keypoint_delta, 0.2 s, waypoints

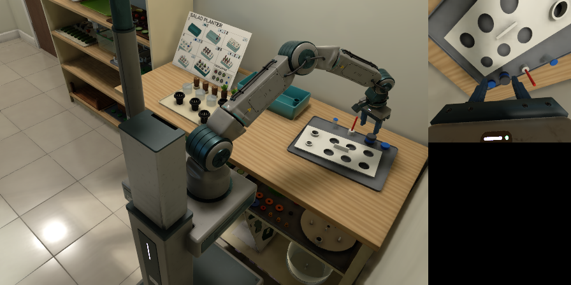R 642 780 1018, 21 97 11, -47 0 88, 53. Base. Camera 906, 2 66 75, 100 -4 0

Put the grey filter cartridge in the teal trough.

R533524533505499501509498504 B500500500
